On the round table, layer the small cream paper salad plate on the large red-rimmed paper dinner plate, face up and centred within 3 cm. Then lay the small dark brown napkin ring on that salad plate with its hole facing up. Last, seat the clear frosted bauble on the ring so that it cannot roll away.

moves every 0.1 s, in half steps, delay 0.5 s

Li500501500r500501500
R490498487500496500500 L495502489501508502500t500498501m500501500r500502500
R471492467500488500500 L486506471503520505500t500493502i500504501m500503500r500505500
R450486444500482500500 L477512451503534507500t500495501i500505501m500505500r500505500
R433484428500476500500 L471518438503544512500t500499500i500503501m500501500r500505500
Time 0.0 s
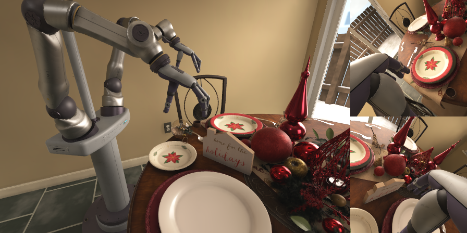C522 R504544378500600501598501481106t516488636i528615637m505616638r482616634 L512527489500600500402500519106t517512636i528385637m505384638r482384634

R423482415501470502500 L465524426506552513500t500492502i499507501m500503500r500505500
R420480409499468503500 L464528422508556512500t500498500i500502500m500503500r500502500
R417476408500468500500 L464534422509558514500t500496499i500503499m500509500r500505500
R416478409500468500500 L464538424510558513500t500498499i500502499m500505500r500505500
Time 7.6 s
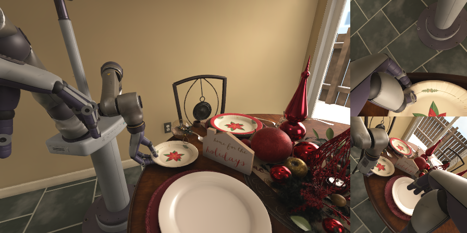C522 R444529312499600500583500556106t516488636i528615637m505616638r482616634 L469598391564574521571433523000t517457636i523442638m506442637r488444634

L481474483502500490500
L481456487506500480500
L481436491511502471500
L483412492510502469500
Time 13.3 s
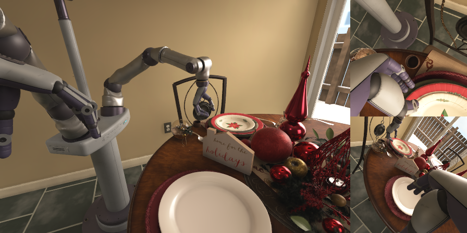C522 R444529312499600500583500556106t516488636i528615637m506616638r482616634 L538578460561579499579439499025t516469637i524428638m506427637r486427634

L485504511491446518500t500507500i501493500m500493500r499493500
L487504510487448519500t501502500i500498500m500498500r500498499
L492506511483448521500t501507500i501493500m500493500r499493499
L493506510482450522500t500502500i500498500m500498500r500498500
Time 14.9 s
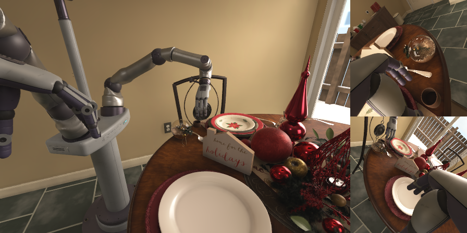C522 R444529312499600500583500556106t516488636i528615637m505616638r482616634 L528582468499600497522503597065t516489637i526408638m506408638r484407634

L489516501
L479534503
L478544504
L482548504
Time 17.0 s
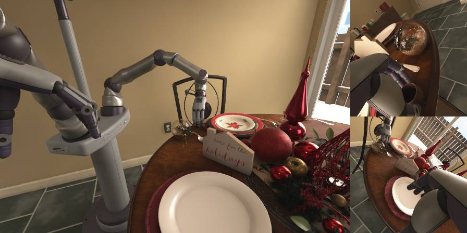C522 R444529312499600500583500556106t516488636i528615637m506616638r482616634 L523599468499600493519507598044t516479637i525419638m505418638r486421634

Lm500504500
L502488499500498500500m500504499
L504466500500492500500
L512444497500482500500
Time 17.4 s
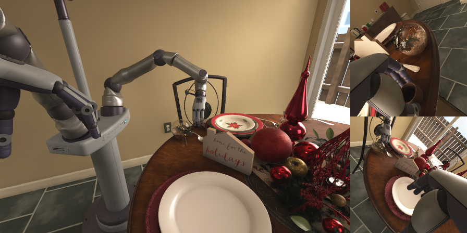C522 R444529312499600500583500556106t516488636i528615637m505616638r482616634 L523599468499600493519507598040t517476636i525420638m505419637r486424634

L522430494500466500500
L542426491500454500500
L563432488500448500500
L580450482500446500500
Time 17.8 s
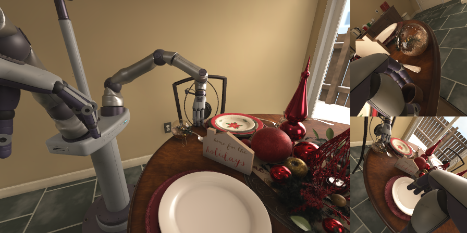C522 R444529312499600500583500556106t516488636i528615637m506616638r482616634 L523596468499600493516507598039t516476637i525421638m506420638r486425634

L592468479500444500500
L598490478500444500500
L600510477499446498500t502490498r500501500
L595528477499446498500
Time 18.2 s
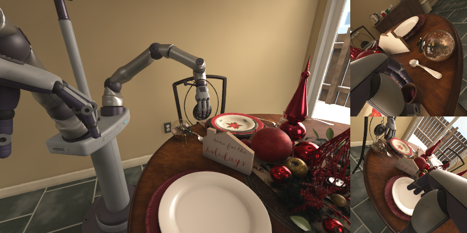C522 R444529312499600500583500556106t516488636i528615637m506616638r482616634 L532581466501600493484507599039t516476637i525421638m505420638r486425634

L581544480501448497500
L566550485501454497500
L548552489501462497500
L530548493501474497500
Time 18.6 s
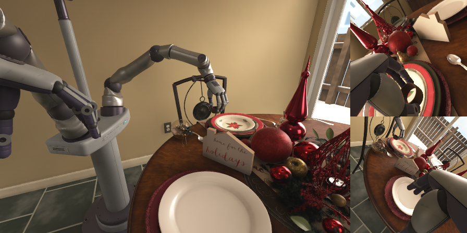C522 R444529312499600500583501556106t516488636i528615637m505616638r482616634 L553577462503600494445507583039t516476637i525421638m505420638r486425634

L515544495501484497500
L508532498
hold
hold
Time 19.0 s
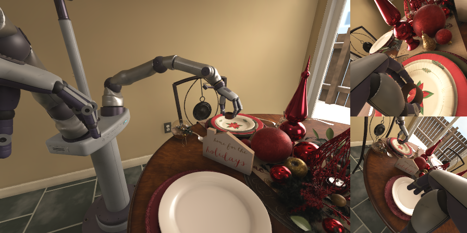C522 R444529312499600500583501556106t516488636i528615637m506616638r482616634 L568587458505600495420507560039t517476637i525421638m506420638r486426634

hold
hold
L501502502
L501508502
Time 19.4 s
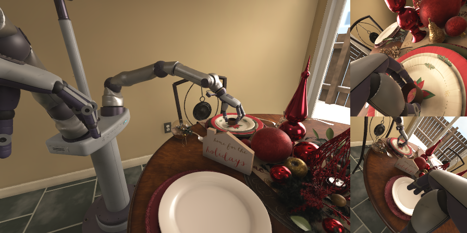C522 R444529312499600500583500556106t516488636i528615637m505616638r482616634 L570593458506600496416507554039t517476637i525421638m506420638r486426634

L500512500
L500512500
L500512500
L500500500
hold
Lt500490498
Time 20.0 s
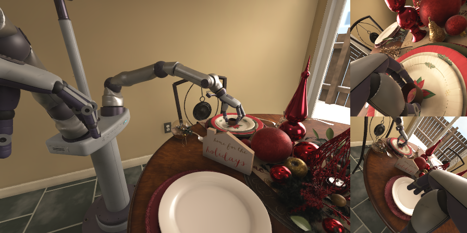C522 R444529312499600500583500556106t516488636i528615637m505616638r482616634 L570594458506600496416507554039t517476637i525421638m505420638r486426634

hold
hold
hold
Lt500493499i500505499m500502499
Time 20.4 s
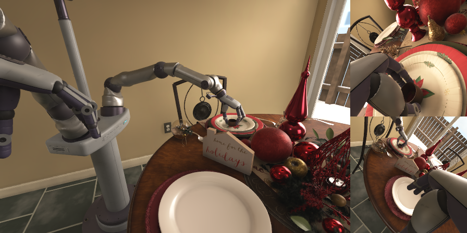C522 R444529312499600500583500556106t516488636i528615637m506616638r482616634 L570595458506600496416507554039t517476637i525421638m506420637r486426634

Lt500498500i500502500m500501500
Lt500501500i500499500m500499500r500499500
Lt500501500i500499500m500499500r500498500
Lt500502500i500498500m500498500r500497500
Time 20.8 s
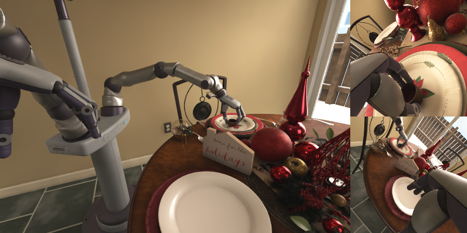C522 R444529312499600500583500556106t516488636i528615637m506616638r482616634 L570595458506600496416507554039t516476636i525421638m505420637r486426634

Lt500502500i500497500m500497500r500497500
Lt500506500i501494500m500494500r499493500
Lt500509500i501492500m500492500r499488500
Lr499488500
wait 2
Li500499500
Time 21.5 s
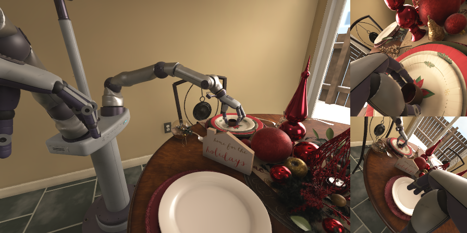C522 R444529312499600500583500556106t516488636i528615637m505616638r482616634 L570595458506600496416507554048t516480637i525416638m506415638r486421634

hold
hold
hold
L497474499
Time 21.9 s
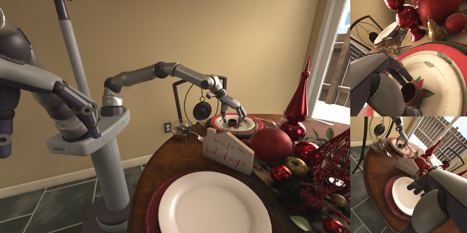C522 R444529312499600500583500556106t516488636i528615637m505616638r482616634 L570595458506600496416507554061t516488637i526410638m506409638r485409634

L490446498500506500500t500503500i500497500m500497500r500497500
L464426490499524498500t500504500i500496500m500496500r500496500
L438424481496540497500t500502500i500498500m500498500r500498500
L422420475496552495500t501506500i501494500m500494500r499494500
L415422474495556498500t501503500i500498500m500498500r500497500
L409422472495558498500t500507500i501493500m500493500r499493500
L406426469493560499500t500502500i500498500m500498500r500498500
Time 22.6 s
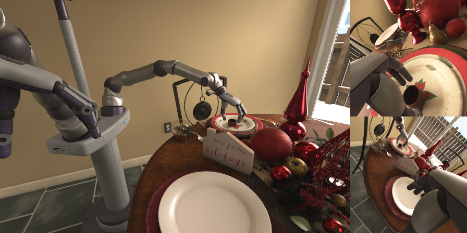C522 R444529312499600500583500556106t516488636i528615637m505616638r482616634 L568587457506600496418508557064t516489637i526408638m506408638r485408634

L403432468493560499500t500507500i501493500m500493500r499493500
L403440468494560501500t500502500i500498500m500498500r500498500
L395454465492560502500t500507500i501493500m500493500r499493500
L393472464493560503500t500503500i500498500m500497500r500498500
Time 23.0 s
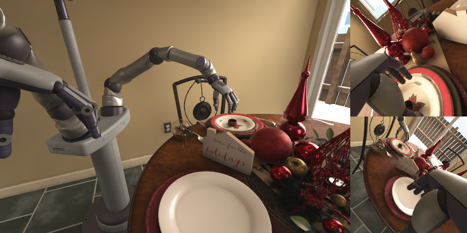C522 R444529312499600500583500556106t516488636i528615637m506616638r482616634 L551570452507599490446512583074t517494637i527404638m505403638r484403634

L401506467495558503500t500507500i501493500m500493500r499493500
L408536468495558503500t500503500i500498500m500497500r500497500
L430556478494550505500t500507499i501493499m500493500r499493500
L452564483495542504500t500507499i500496500m500492500r499493500
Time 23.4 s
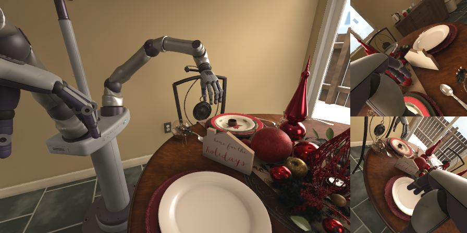C522 R444529312499600500583500556106t516488636i528615637m505616638r482616634 L529556445503599483488517598085t516499637i527398638m505398638r484397634

L471560489497534504500
L481546493497524504500i500497499
L492524497498512501500m500499500
L497508499r500499500
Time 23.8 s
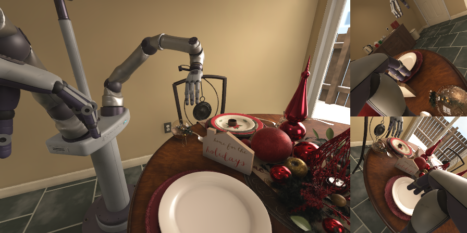C522 R444529312499600500583500556106t516488636i528615637m505616638r482616634 L508559438494598480530521593097t516506637i528392638m505392638r483391634

hold
hold
Lt500501500i500497499
Lt501508497i501489495m500494497r500498499
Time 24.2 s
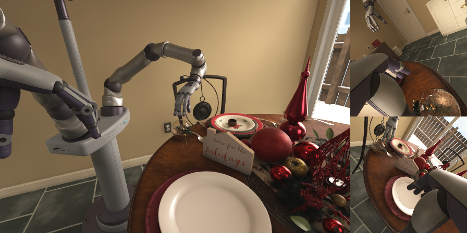C522 R444529312499600500583501556106t516488636i528615637m506616638r482616634 L502570436488597479549524584106t516512636i528387638m505384638r482385634

Lt499517491i502481489m500487492r499489494
Lt500523486i503475481m500479486r498479486
Lt501520484i502481483m500480484r498478484
Lt501512489i501490489m500483485r498482484
Lt500506493i501496494r499491490
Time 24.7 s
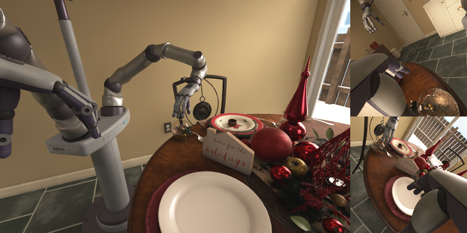C522 R444529312499600500583500556106t516488636i528615637m505616638r482616634 L502570436488597479550524583106t516515635i529382636m505383637r482383634

Lt498502497r499495494
Lt500501498
L495512503t500496503i499507507m500507507r501507507
L486532509t501492507i499512511m500513511r501512511
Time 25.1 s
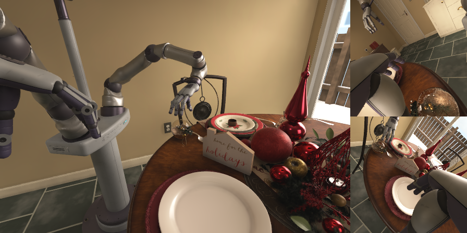C522 R444529312499600500583500556106t516488636i528615637m506616638r482616634 L502570436488597479550524583106t517539618i532357617m505359620r480359617

L481550511t500490509i499512511m500513511r501513511
L481560511t500488509i499512510m500513510r501513510
L486562509t500490507i499510508m500505504r501505504
L493556503t500492506i499505504m500505504r500505504
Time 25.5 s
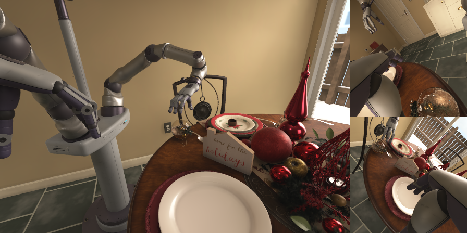C522 R444529312499600500583500556106t516488636i528615637m506616638r482616634 L502571436488597479550524583106t517540616i532357616m505355617r479356613

L498548501t500494504i499506504m500505504r500505503
L500538500t500496502i499506503
L500526500t500497501i499506503m500506503r501505503
Lt500496502i500504502m500505503r500504503
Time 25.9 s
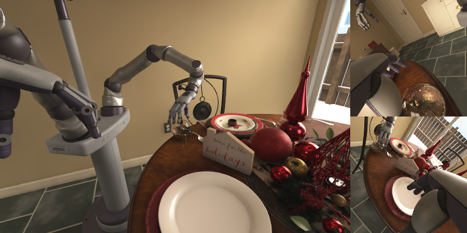C522 R444529312499600500583500556106t516488636i528615637m506616638r482616634 L498583438488597479550524583106t517527627i530373630m505371630r481372626

Lt500499500i500501500m500502500r500504503
Lt500499500i500503502m500503501r501507503
Lt500500501m500505502r500504502
Lt500494504i499508503m500510503r501507501
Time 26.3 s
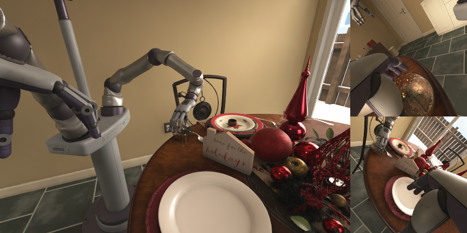C522 R444529312499600500583500556106t516488636i528615637m506616638r482616634 L498592438488597479550524583106t517520631i529380634m505377634r482377629

Lt500489505i499511502m500511502r501510501
Lt500487503m500510501r501512500
Lt500488501i499507500m500505500r501506500
Lt500503499i500501500m500505500r500504500
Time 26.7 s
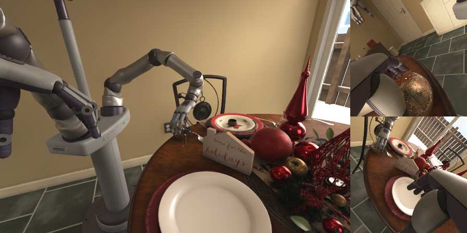C522 R444529312499600500583500556106t516488636i528615637m506616638r482616634 L498592438488597479550524583106t517518632i529383636m505382636r482384633

Lt500498501i500503501m500501500r500503500
Lt500493502i500504501m500502500
Lt500485503i500506501
Lt500488502
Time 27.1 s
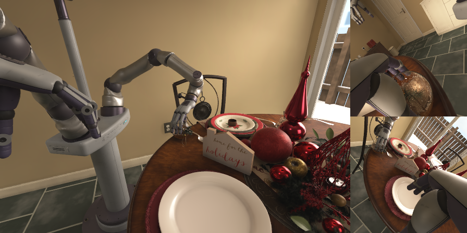C522 R444529312499600500583500556106t516488636i528615637m505616638r482616634 L498592438488597479550524583097t517506637i528393638m505393638r483395634

Lt500489502i499507501m500504500r500502500
Lm500505500
Li499508501r500501500
hold
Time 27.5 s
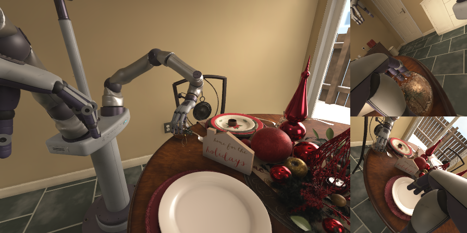C522 R444529312499600500583500556106t516488636i528615637m505616638r482616634 L498592438488597479550524583096t517506637i528394638m506393638r484398634

L502496499
L507478501500496500500
L513456505500488500500
L531440510500474500500
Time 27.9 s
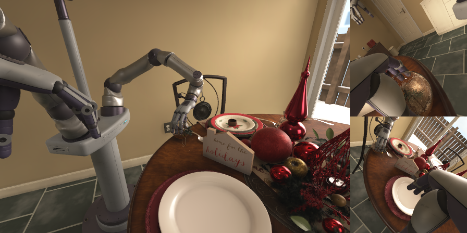C522 R444529312499600500583500556106t516488636i528615637m506616638r482616634 L498592438488597479550524583095t516505637i528394638m506393638r484399634

L553434515500460500500
L575436522500452500500
L592444527500448500500
L603458531500446500500
L607468530500446500500
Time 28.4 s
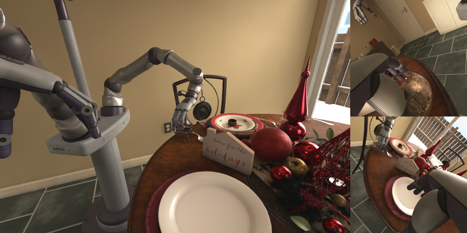C522 R444529312499600500583500556106t516488636i528615637m506616638r482616634 L500586439489597478544524586095t516506637i527394638m505393638r484399634

L609476531500446500500
L609484531499446498500
L612492531501444497500
L609500531501446497500
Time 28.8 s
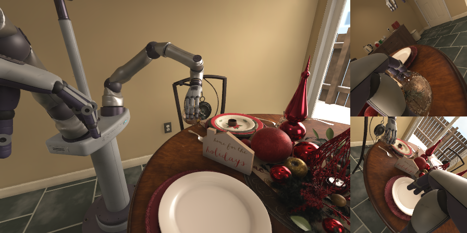C522 R444529312499600500583500556106t516488636i528615637m506616638r482616634 L518572444497597476510524597095t516506637i527394638m506393638r484399634

L602512525499450498500
L590522522501454497500
L570528518501462497500
L552530513501472497500t501490502
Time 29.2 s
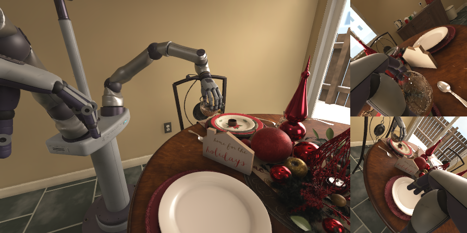C522 R444529312499600500583500556106t516488636i528615637m506616638r482616634 L542568451507597477470524592095t516506637i527394638m505393638r484399634

L531534505502482499500
L513534500
L503534501
L501532502501500497500
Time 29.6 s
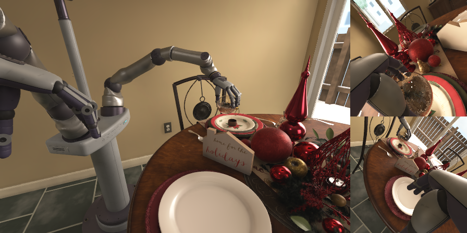C522 R444529312499600500583500556106t516488636i528615637m505616638r482616634 L564570456515597481439524575095t516506637i527394638m505393638r484399634

L500520500
hold
hold
hold
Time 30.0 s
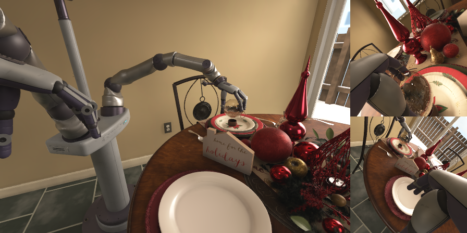C522 R444529312499600500583500556106t516488636i528615637m505616638r482616634 L570577458517597483431524568096t517506637i527395638m505393638r484399634

hold
hold
hold
hold
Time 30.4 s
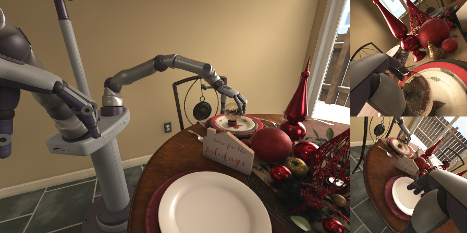C522 R444529312499600500583500556106t516488636i528615637m505616638r482616634 L570581458517597483431524568096t517506637i527395638m506393638r484399634

hold
hold
hold
hold
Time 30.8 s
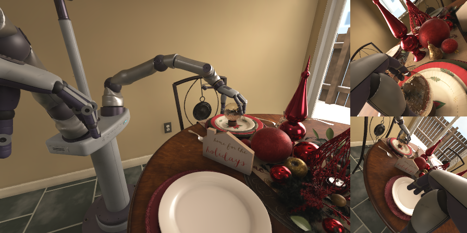C522 R444529312499600500583500556106t516488636i528615637m506616638r482616634 L570581458517597483431524568096t517506637i527395638m505393638r484399634

hold
hold
hold
hold
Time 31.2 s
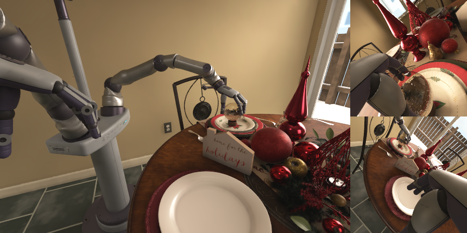C522 R444529312499600500583500556106t516488636i528615637m505616638r482616634 L570581458517597483431524568096t517506637i527395638m506393638r484399634

hold
hold
hold
hold
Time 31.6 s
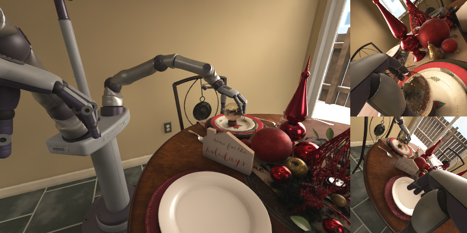C522 R444529312499600500583500556106t516488636i528615637m505616638r482616634 L570581458517597483431524568096t517506637i527395638m506393638r484399634

hold
hold
hold
hold
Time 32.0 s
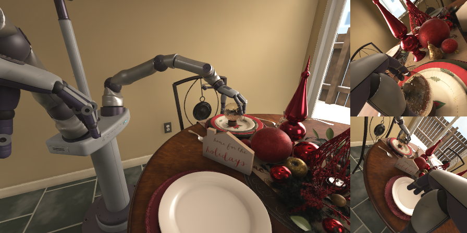C522 R444529312499600500583500556106t516488636i528615637m505616638r482616634 L570581458517597483431524568096t517506637i527395638m506393638r484399634

hold
L500502500
L500506500
L500512500
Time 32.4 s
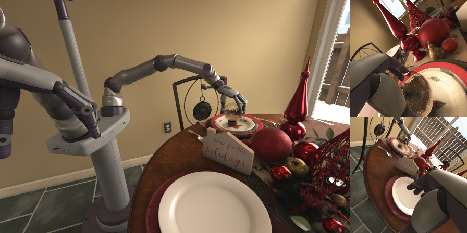C522 R444529312499600500583500556106t516488636i528615637m506616638r482616634 L570581458517597483431524568096t517506637i527395638m505393638r484399634

L500512500
L500500500
hold
L500500500
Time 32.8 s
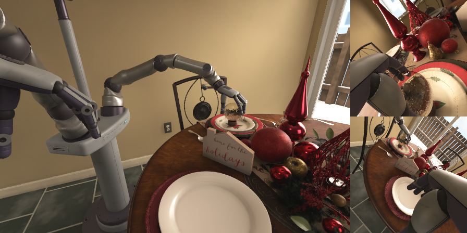C522 R444529312499600500583500556106t516488636i528615637m505616638r482616634 L570581458517597483431524568096t517506637i527395638m505393638r484399634

hold
hold
hold
Lt501492501i499506501m500504500
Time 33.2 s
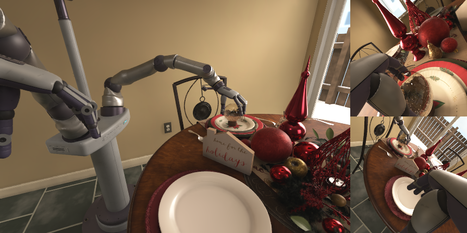C522 R444529312499600500583500556106t516488636i528615637m505616638r482616634 L570582458517597483431524568096t517506637i527394638m506393638r484399634

Lt500497500i500503500m500502500
Lt500501500i500499500m500499500
Lr500499500
Lt500501500i500498500m500498500r500497500
Lt500501500i500498500m500497500r500496500
Lt500504499i500496500m500495500r499494500
Lt500511495i501489497m500489498r499486499
Lt500511495i501489496m500489497r499484497
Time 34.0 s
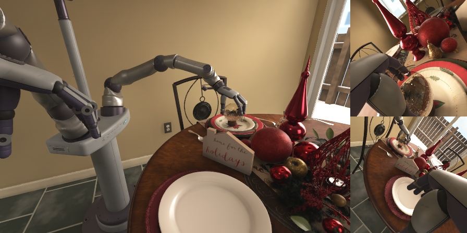C522 R444529312499600500583500556106t516488636i528615637m505616638r482616634 L570582458517597483431524568100t517508637i528393638m505392638r484399634

Lt500506497r499487497
hold
Lr500498499
hold
hold
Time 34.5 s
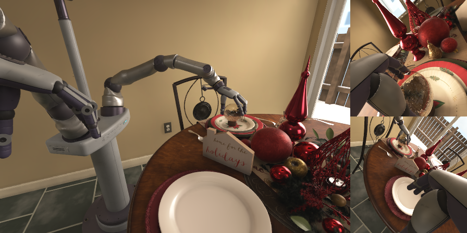C522 R444529312499600500583500556106t516488636i528615637m505616638r482616634 L570582458517597483431524568106t517515634i528385636m506384637r483387633

L495474504
L489448510
L485428516
L482424522
L477416531
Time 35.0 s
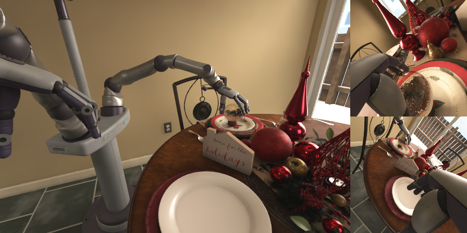C522 R444529312499600500583500556106t516488636i528615637m506616638r482616634 L570582458517597483431524568106t517518632i529379634m505378635r482378630

L472418540
L470426545
L473436546
L478454537
